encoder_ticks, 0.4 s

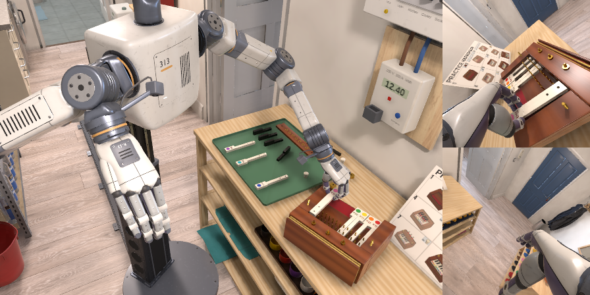R joints 116 95 -83 132 -101 95 -127, 390 -410 577, 0 0 -100, 94 -34 0, 96, tips 15 -12 123, 21 106 124, 4 106 125, -13 107 122, -28 104 102. L joints 40 50 -73 87 27 -38 44, 569 283 130, 3 8 -100, -97 22 -2, 18, tips 15 -29 124, 24 -61 125, 7 -62 125, -10 -43 56, -22 -42 51. Torso joints 911. Base. Camera 741 -711 1056, -43 66 -61, 84 55 0
3365,3128,1101,3548,903,3124,603,96,15,-12,123,21,106,124,4,106,125,-13,107,122,-28,104,102,2506,2617,1223,3039,2358,1619,2553,18,15,-29,124,24,-61,125,7,-62,125,-10,-43,56,-22,-42,51,911,0,0,2048

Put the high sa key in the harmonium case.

3365,3128,1101,3548,903,3124,603,96,15,-12,123,21,106,124,4,106,125,-13,107,122,-28,104,102,2504,2615,1223,3035,2356,1621,2554,3,17,-45,120,23,-53,122,6,-54,122,-11,-43,56,-22,-42,51,911,0,0,2048
